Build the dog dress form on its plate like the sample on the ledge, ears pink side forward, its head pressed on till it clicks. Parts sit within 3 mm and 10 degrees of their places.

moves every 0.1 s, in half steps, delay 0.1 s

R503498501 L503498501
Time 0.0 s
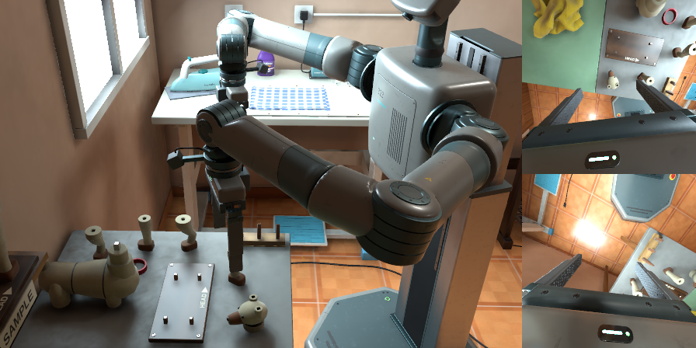C532 R484677578500600500528500404128e488621662 L485669455500600500472500596128e552615404

R503496501 L503494501
R503488501e499490498 L503486501e497490502
R502474499e499478498 L502474499e497478502
R502460499e498464497 L502462499e497466502
R503450501e498456497 L503450501e497458502
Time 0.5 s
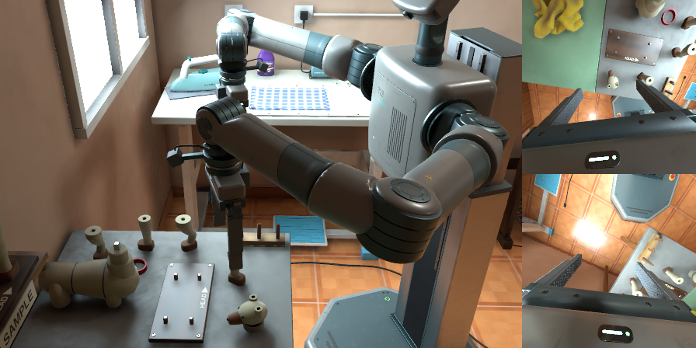C532 R484675578500600500528500404128e488618662 L485667455500600500472500596128e552611404

R503438501e498448497 L503440501e497448502
R503438501e498446497 L503438501e497444502
R503440501e498446497 L503440501e497444502
R503442501e498446497 L503442501e497446502
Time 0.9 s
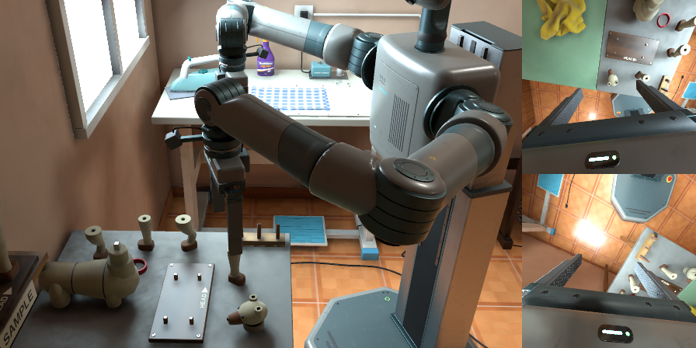C532 R484664578500600500528500404128e488608662 L485657455500600500472500596128e552601404

R502444499e499446498 L503442501e497446502
R502444499e499448498 L503444501e497448502
R502448499e499450498 L502448499e497450502
R503448501e499452498 L502448499e497452502
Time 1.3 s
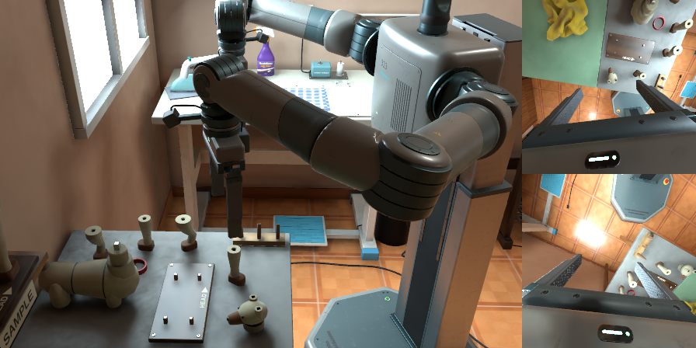C532 R484655578500600500528500404128e488598662 L485647455500600500472500596128e552592404

R503450501e499454498 L502450499e497454502
R503452501e499456498 L503452501e497456502
R503454501e499458498 L503454501e497458502
R503456501e498458497 L503456501e495460503
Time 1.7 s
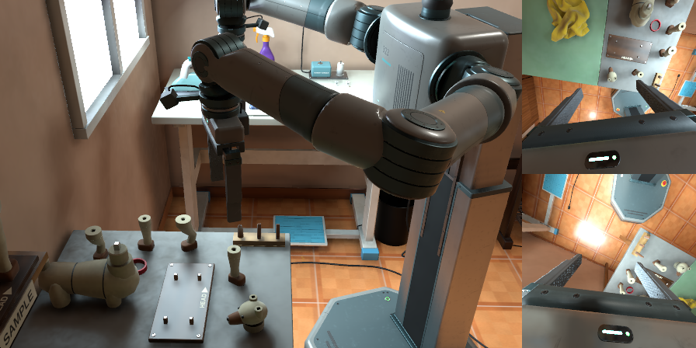C532 R484646578500600500528500404128e488590662 L485638455500600500472500596128e552584404

R503456501e498458497 L503456501e497460502
R502454499e498458497 L503456501e497458502
R502458499e498460497 L503456501e497460502
R502458499e498462497 L503458501e497460502
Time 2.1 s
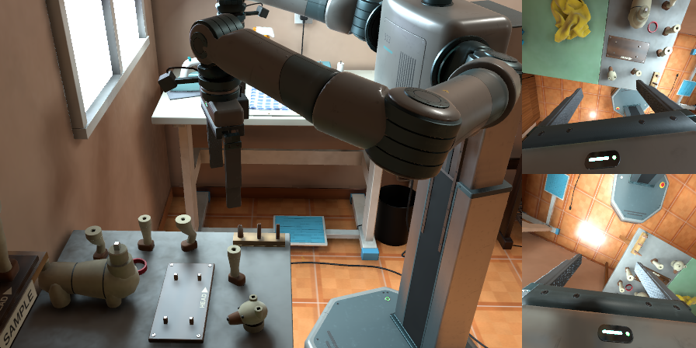C532 R484639578500600500528500404128e488582662 L485631455500600500472500596128e552576404

R503460501e499464498 L503460501e497462502
R503460501e499464498 L503460501e497464502
R503462501e499466498 L503462501e494468501
R503462501e497462499 L503462501e496464500
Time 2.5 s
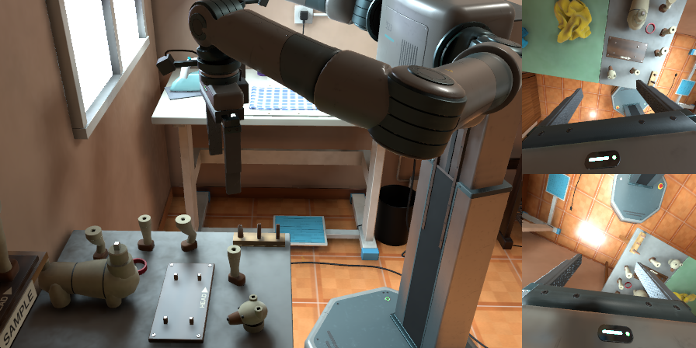C532 R484632578500600500528500404128e488576662 L485624455500600500472500596128e552569404

R503468501e497466499 L503468501e496464500
R503478501e498474497 L502478499
Re498490497
hold
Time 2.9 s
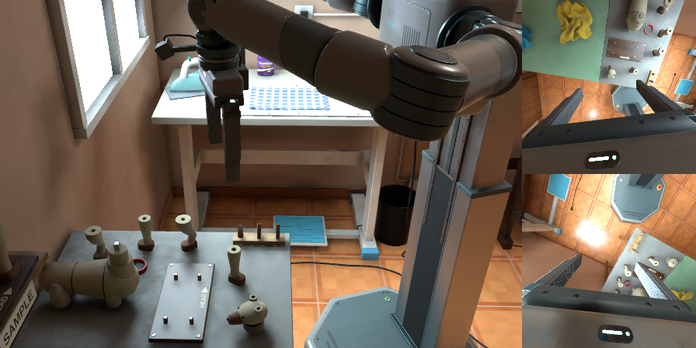C532 R484627578500600500528500404128e488571662 L485619455500600500472500596128e552565403

hold
hold
hold
B500500501
B499498507
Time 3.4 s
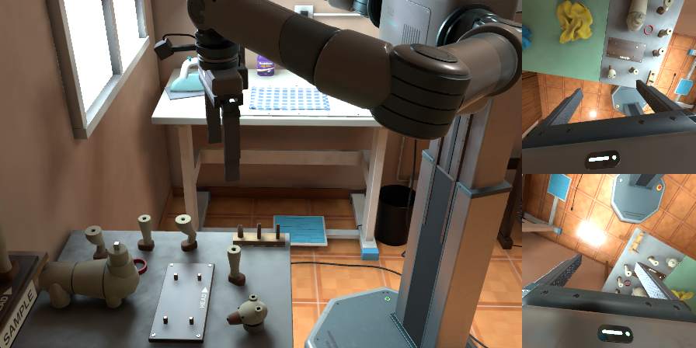C532 R484627578500600500528500404128e488571662 L485619455500600500472500596128e552565403

B499496519
B498492533
B497489546
B496487557
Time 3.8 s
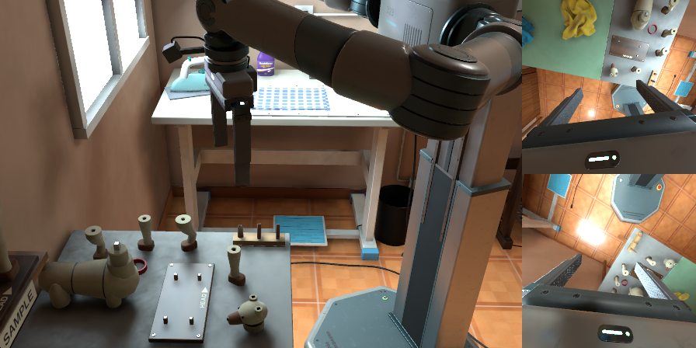C532 R482627573500600500533500406128e482571657 L490619451500600500467500594128e559565402

B496485567
B496483573
L503498501 B496482576
B496482577
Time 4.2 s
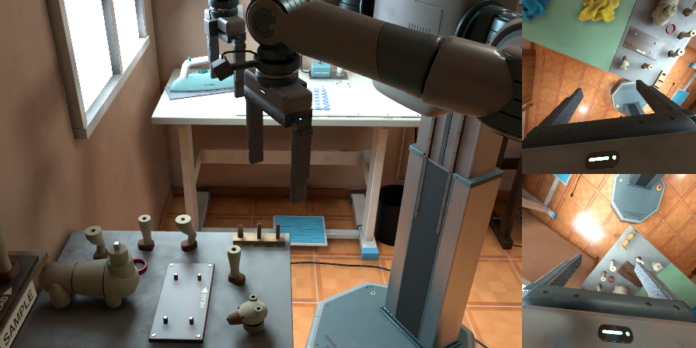C532 R481627552500600500553500415128e460571631 L515619434500600500447500585128e597565402

B496483575
B496484571
B496486563
B496488554
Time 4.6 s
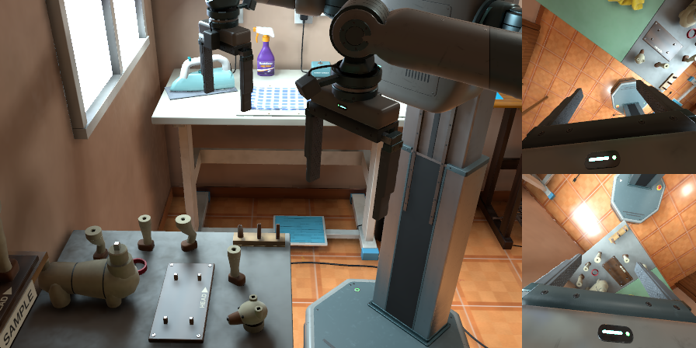C532 R482627534500600500568500426128e449571611 L538619424500600500432500573128e621565407

B497491542
B498494528
B499497514
hold
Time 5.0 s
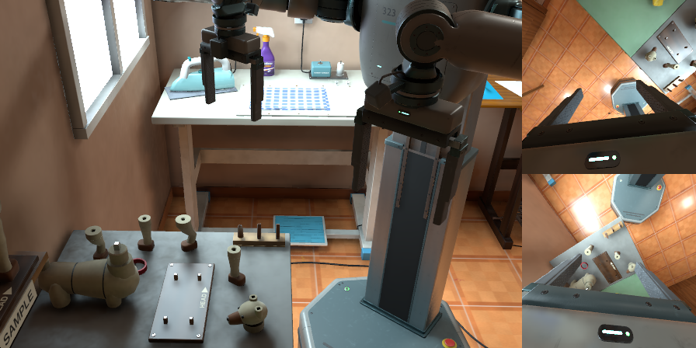C532 R486627522500600500577500436128e443571593 L556619420500600500423500564128e640565415

hold
hold
hold
R490500503500500500460
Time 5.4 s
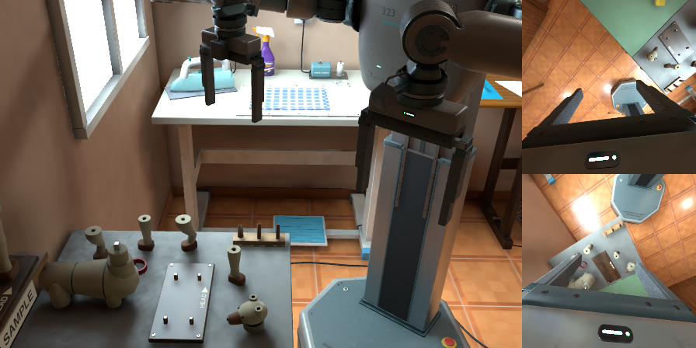C532 R486627521500600500577500436128e443571593 L556619420500600500423500564128e640565415

R473504506500498500460
R445524508500498500460
R419546511500496500461
R398572514
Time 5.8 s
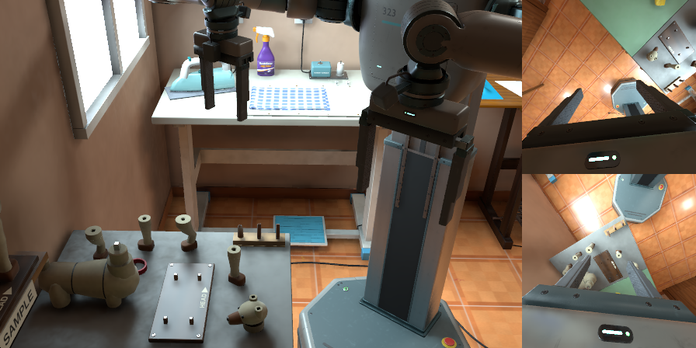C532 R478631522501600500578500437055e442574598 L556619420500600500423500564128e640565415

R388586517498496501500
R388596517499496503500
R390600516499494503500e503540542
R395606513e503536530
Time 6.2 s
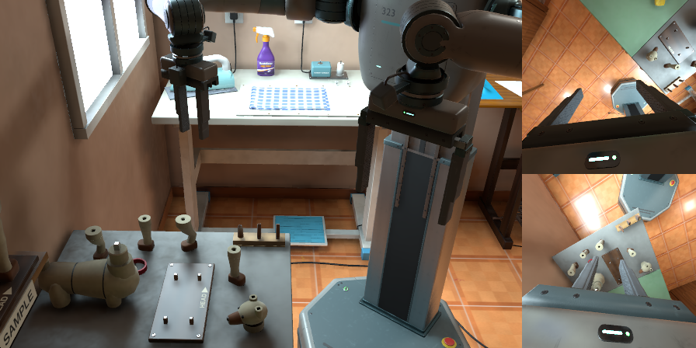C532 R459647525501600500580500439050e443583608 L556619420500600500423500564128e640565415

R397608512499496503500
R403612511499496503500
R406616512499496503500
R415622511498496501500
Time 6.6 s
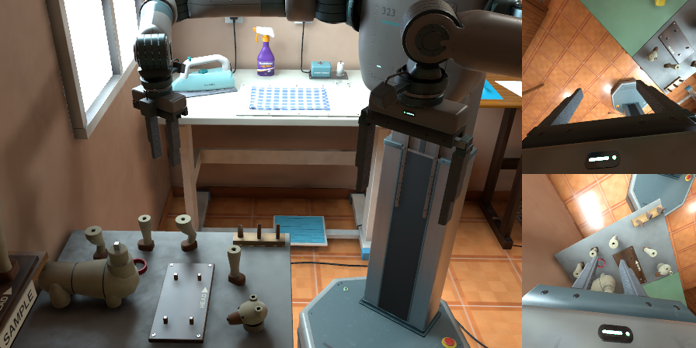C532 R441667527501600501581500441050e443589611 L556619420500600500423500564128e640565415

R421626510
R436626509
R448620506499498503500
R470598503
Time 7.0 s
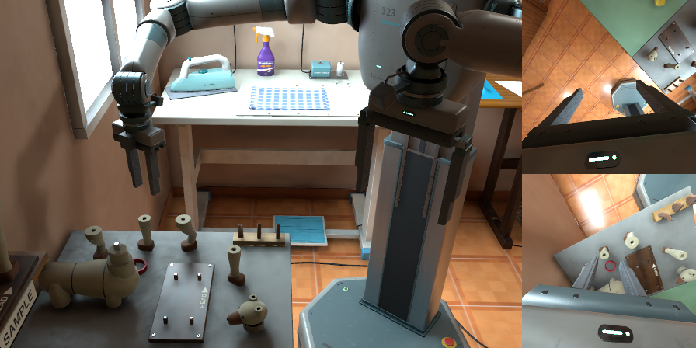C532 R429686529501600501582499442050e444596610 L556619420500600500423500564128e640565415

R484572500
R496544500
R502524499
hold
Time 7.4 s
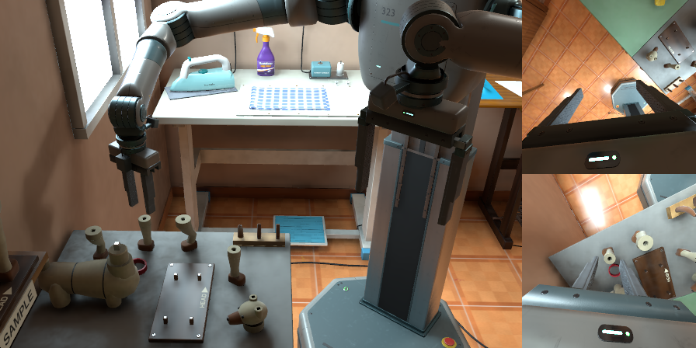C532 R426699529501600501582500443050e444603607 L556619420500600500423500564128e640565415

R502502499
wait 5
R503496501
R505494502
Re498494492
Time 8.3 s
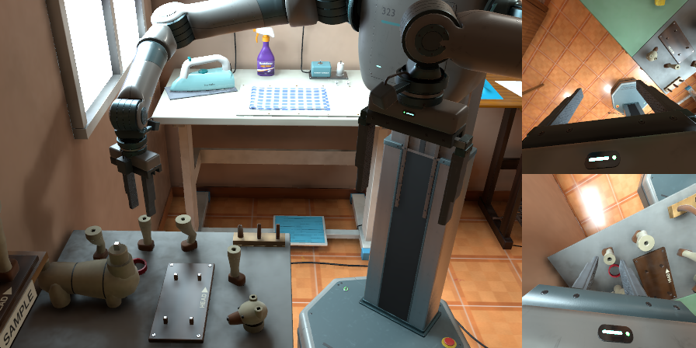C532 R426700529500600500582500443050e444603607 L556619420500600500423500564128e640565415

hold
hold
hold
hold
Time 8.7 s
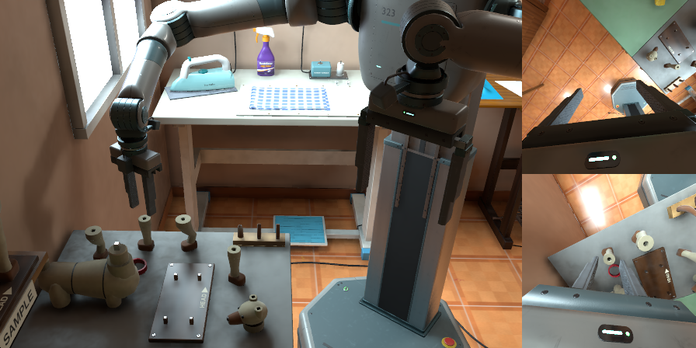C532 R426699529500600500582500443050e444602607 L556619420500600500423500564128e640565415

R502510499
R502524499498498501500
R503544501
R501556502
R501552502
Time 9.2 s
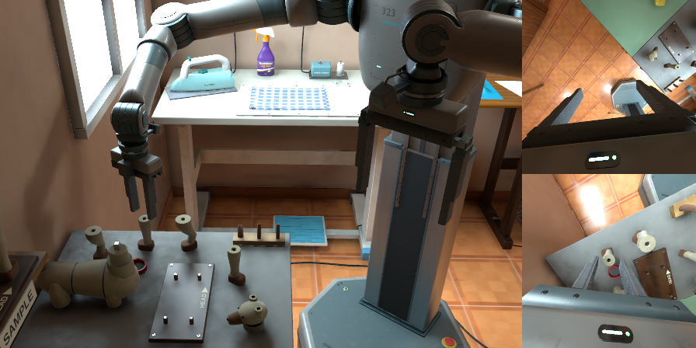C532 R426705529500600500582500443050e445605606 L556619420500600500423500564128e640565415

R501538502
R502518499
R503506501500500500473
hold
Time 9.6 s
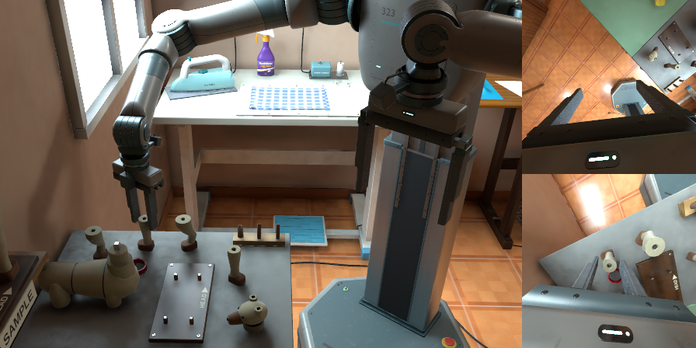C532 R426711529500600500583500444050e445607604 L556619420500600500423500564128e640565415

hold
hold
R503494501
R504484500500502500500
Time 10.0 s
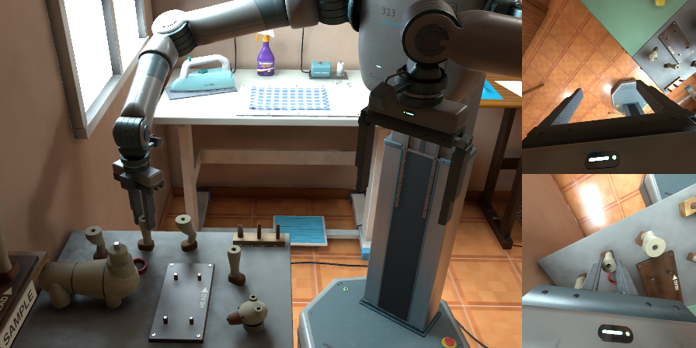C532 R426711529500600500583500444031e445608604 L556619420500600500423500564128e640565415

R507472496500506500490
R519462485500522500500
R534458471500538500500
R552460457500554500500
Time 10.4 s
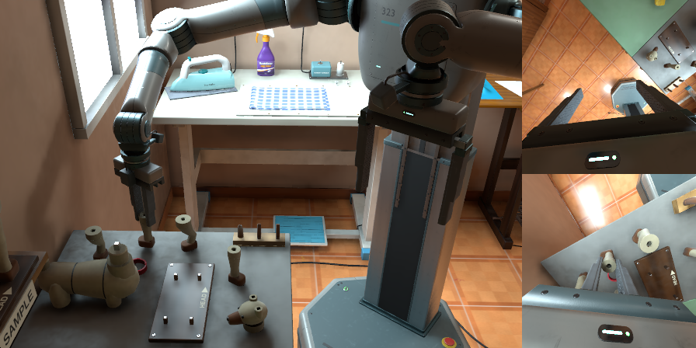C532 R429706526500600500576500435031e445606604 L556619420500600500423500564128e640565415

R559466450500564500500
R565472447500570500500
R564478446500572500500
R565482445500572500500
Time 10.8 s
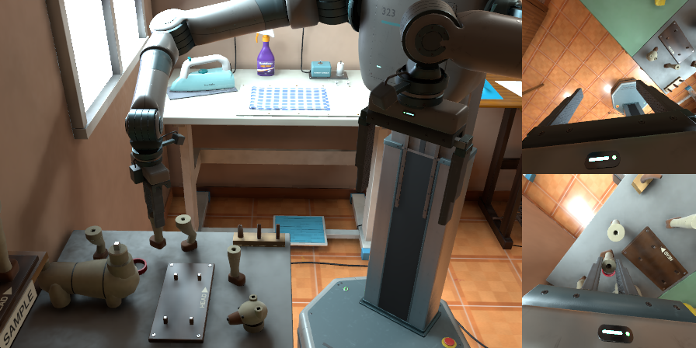C532 R439701517500600500544500410031e445606599 L556619420500600500423500564128e640565415

R565486445500572500500e503508443
R566488447500572500500
R565490445499572498500
R565492445499572498500
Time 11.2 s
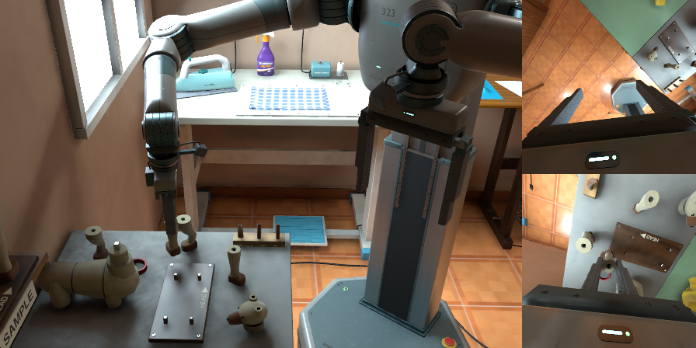C532 R450699508500600500502500400031e445608590 L556619420500600500423500564128e640565415

R565496447499570498500
R559500450500566500500
R553506456500560500500
R541508467500546500500
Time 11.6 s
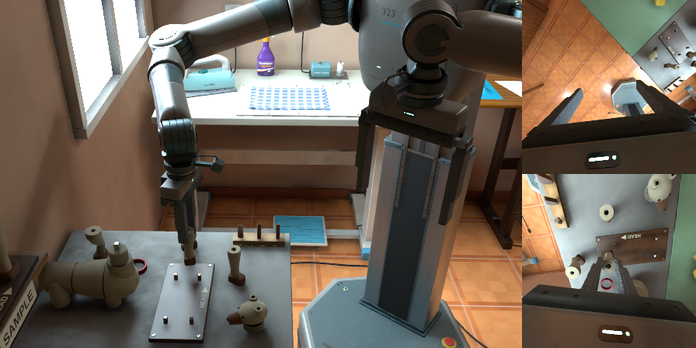C532 R459699499500600500467500406031e447610583 L556619420500600500423500564128e640565415

R530508476498532501500
R517508486498520501500
R509508495
hold
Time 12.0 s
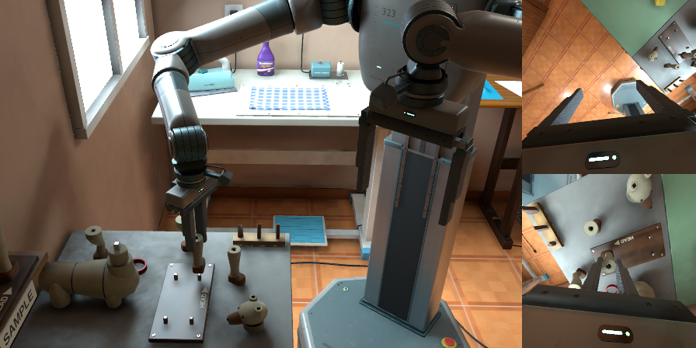C532 R464701495500600500448500414031e448614577 L556619420500600500423500564128e640565415

R503502501
hold
hold
hold
hold
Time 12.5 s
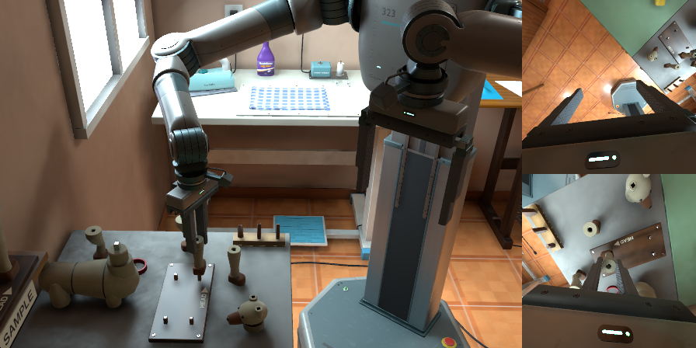C532 R464702495500600500448500414031e449614577 L556619420500600500423500564128e640565415

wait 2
R501498502
R499502503500496500500
R499506503
R499510503502496499500
R501512502
R503512501
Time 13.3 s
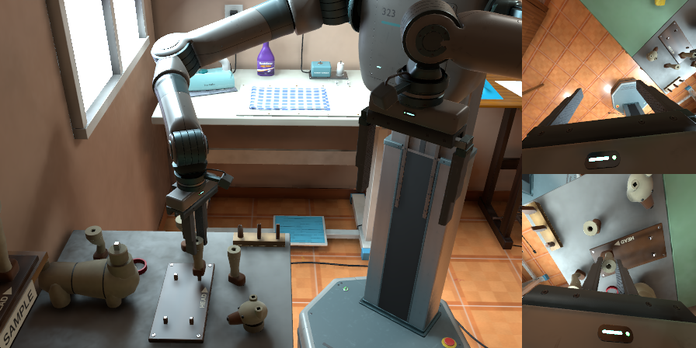C532 R464703495500600500450500413031e449615576 L556619420500600500423500564128e640565415

R503512501
R501512502
R501514502
R501512502500500500500
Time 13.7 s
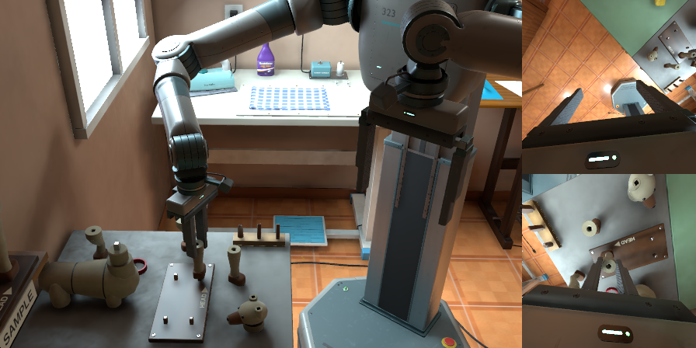C532 R464706495500600500450500413031e449616576 L556619420500600500423500564128e640565415

R501512502
R502512503
R502510503
hold
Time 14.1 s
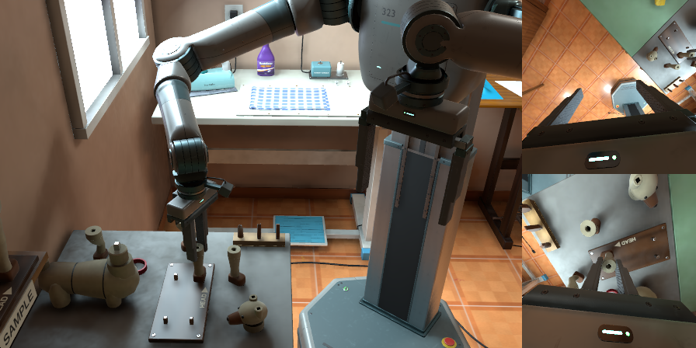C532 R464708495500600500450500413031e450617576 L556619420500600500423500564128e640565415

hold
R501498502
hold
hold
hold
R501498502500500500513
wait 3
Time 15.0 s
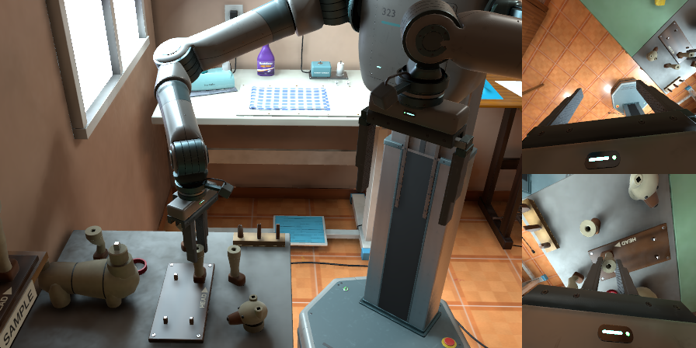C532 R464708495500600500450500413031e450617576 L556619420500600500423500564128e640565415

hold
hold
hold
R501490502
R501478502
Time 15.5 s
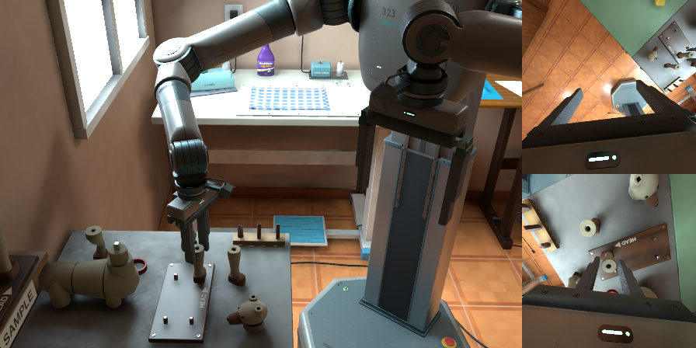C532 R464708495500600500450500413044e450617576 L556619420500600500423500564128e640565415

R499452507
R497430515
R487424542500498500500
R474434572500496500514
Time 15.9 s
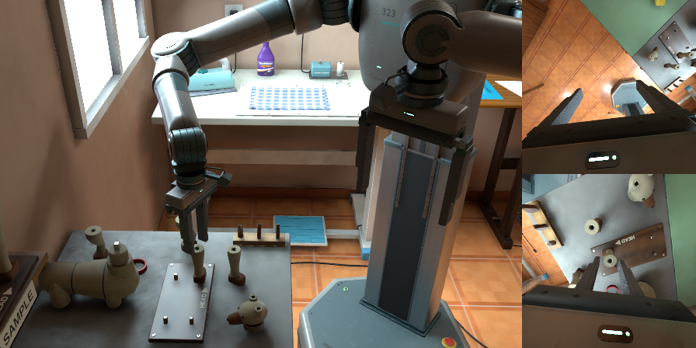C532 R463698497500600500451500413044e448612579 L556619420500600500423500564128e640565415

R462460604500494500500
R455482620500494500500
R457504619502494499500
R461518605502494499500
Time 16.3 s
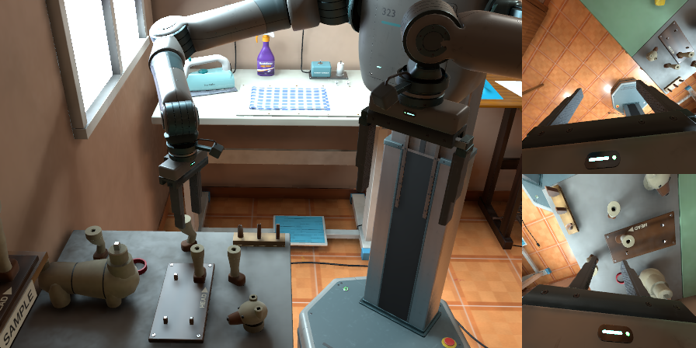C532 R456694516500600500454499411058e445607599 L556619420500600500423500564128e640565415

R471524578
R482526554500496500500
R492520530
R497516515
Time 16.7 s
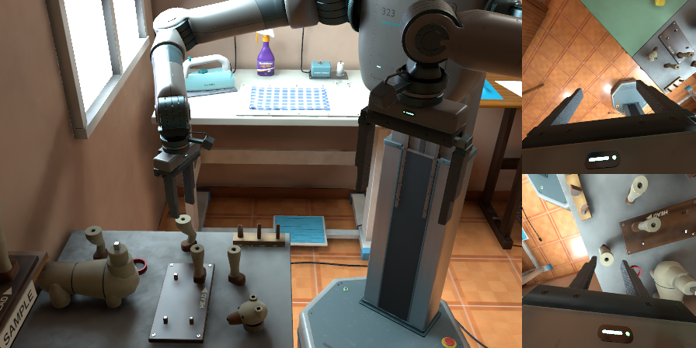C532 R451698527500600500456500410058e445607609 L556619420500600500423500564128e640565415

hold
hold
hold
R501510502
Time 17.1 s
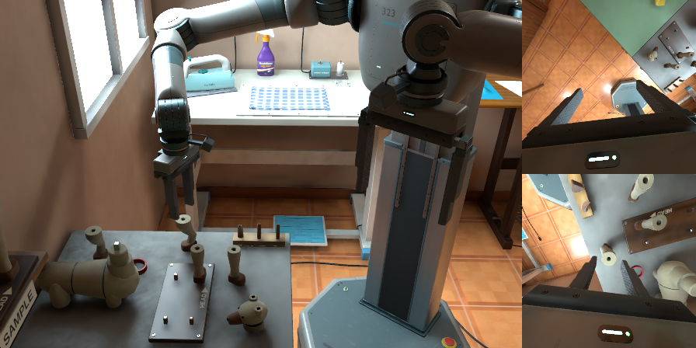C532 R451699528500600500456500410058e446607610 L556619420500600500423500564128e640565415

R501522502
R501544502
R503554501
R503550501e504520482
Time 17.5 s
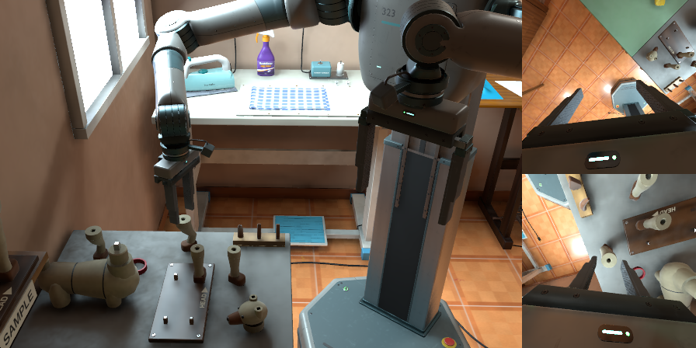C532 R451706528500600500456500410058e446610608 L556619420500600500423500564128e640565415

R503534501
R501516502
R503506501500500500473
hold
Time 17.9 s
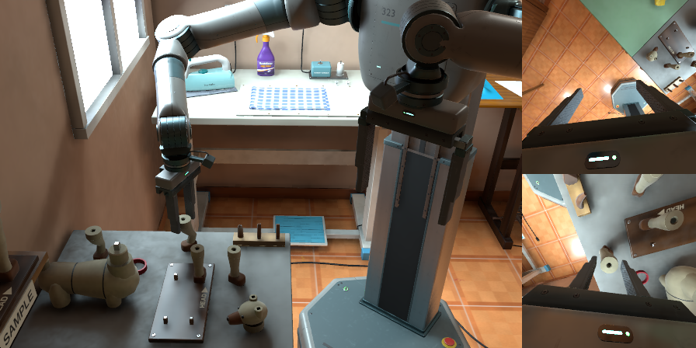C532 R451711528500600500456500410046e446612607 L556619420500600500423500564128e640565415

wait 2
R503496501
R502484499500502500500
R499468494500506500500
R492454474500522500500
